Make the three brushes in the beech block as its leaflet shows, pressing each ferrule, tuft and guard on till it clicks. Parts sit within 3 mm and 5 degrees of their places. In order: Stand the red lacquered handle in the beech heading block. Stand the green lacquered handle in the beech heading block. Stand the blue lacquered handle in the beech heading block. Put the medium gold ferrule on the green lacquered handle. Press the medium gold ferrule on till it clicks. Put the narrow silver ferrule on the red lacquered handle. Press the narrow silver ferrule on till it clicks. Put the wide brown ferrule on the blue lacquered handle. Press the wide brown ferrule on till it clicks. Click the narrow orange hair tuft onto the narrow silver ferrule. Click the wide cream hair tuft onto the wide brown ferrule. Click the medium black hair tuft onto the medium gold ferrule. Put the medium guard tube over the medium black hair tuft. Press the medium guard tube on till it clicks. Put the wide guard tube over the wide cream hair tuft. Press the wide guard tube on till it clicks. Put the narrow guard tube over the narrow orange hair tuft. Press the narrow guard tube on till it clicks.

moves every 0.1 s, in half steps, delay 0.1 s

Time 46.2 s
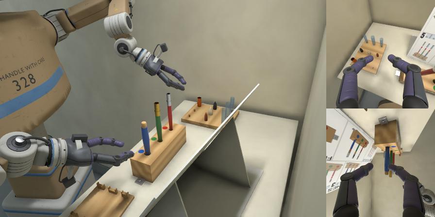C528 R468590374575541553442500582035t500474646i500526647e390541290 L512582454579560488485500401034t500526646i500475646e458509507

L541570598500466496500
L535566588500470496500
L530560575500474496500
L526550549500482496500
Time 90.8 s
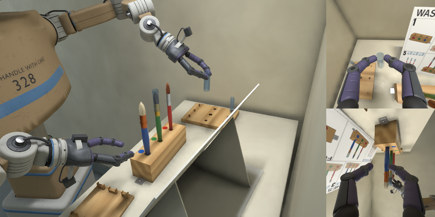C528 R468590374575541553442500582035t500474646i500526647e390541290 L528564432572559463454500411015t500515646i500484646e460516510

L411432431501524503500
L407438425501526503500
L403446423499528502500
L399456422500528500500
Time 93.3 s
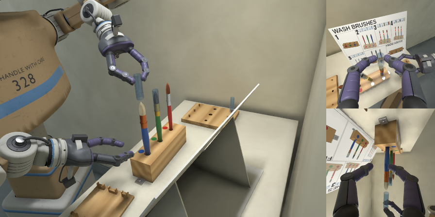C528 R468590374575541553442500582035t500474646i500526647e390541290 L480550392547557433418500443015t500515646i500484646e457504492

L499522502
L497526501
L497542503
L498554504
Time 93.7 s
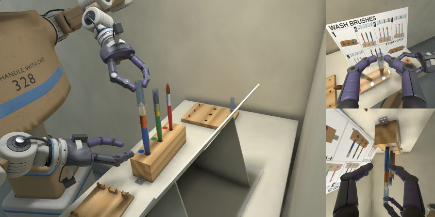C528 R468590374575541553442500582035t500474646i500526647e390541290 L480556391547557433418500443015t500515646i500484646e458508492

L498556504
L498546504
L497524503
hold
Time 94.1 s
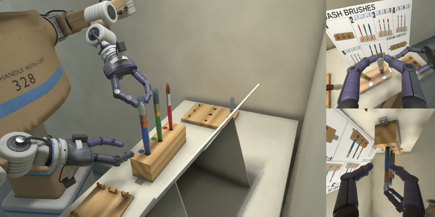C528 R468590374575541553442500582035t500474646i500526647e390541290 L480566391547557433418500443015t500515646i500484646e460514491

hold
hold
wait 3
Lt500490496i500514495
L499494502t500497499i500505499
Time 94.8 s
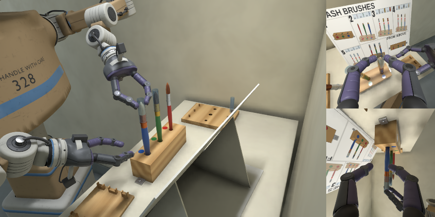C528 R468590374575541553442500582035t500474646i500526647e390541290 L480566391547557433418500443015t500515646i500484646e460515491

L499484502t500501500i500499500
L498472504t500503500i500497500
L498468504t500503500
L497472503
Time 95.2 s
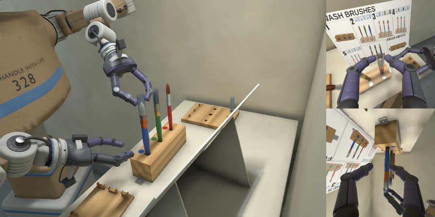C528 R468590374575541553442500582035t500474646i500526647e390541290 L480562392547557433418500443021t500519646i500481646e459512492

L497482501t500502500
L497490501i500499500
Lt500501500
Lt500501500i500499500
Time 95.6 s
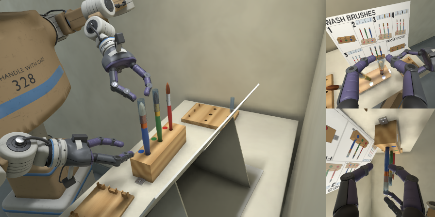C528 R468590374575541553442500582035t500474646i500526647e390541290 L480560391547557433418500443024t500520646i500480647e459510492

L498498504t500495500i500505500
Li500505500
Lt500495500i500505500
Lt500495500i500505500
Lt500495500i500505500
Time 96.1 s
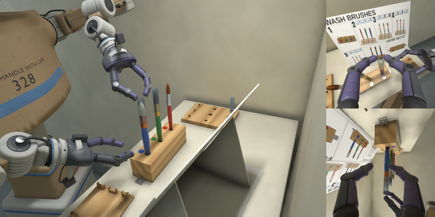C528 R468590374575541553442500582035t500474646i500526647e390541290 L480560391547557433418500443015t500516646i500484647e459511492

Lt500495500i500505500
Lt500495500i500505500
Lt500495500i500505500
L497498503t500495500i500505500
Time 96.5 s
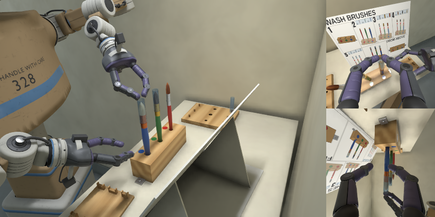C528 R468590374575541553442500582035t500474646i500526647e390541290 L480560391547557433418500443001t500508646i500491647e459511492

L497508503t500498499i500503499
L499520502t500493497i500511495
L499522502t500496498i500507497
L497526503t500491496i500513494
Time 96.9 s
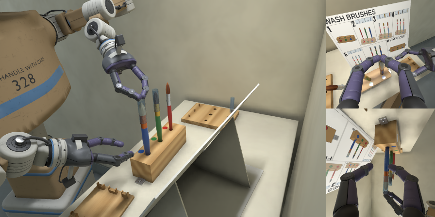C528 R468590374575541553442500582035t500474646i500526647e390541290 L481561391547557432418500443000t500506646i500494646e459512492

L497526503t500485493i500521490
Lt500483491i500523488
hold
Li500522489
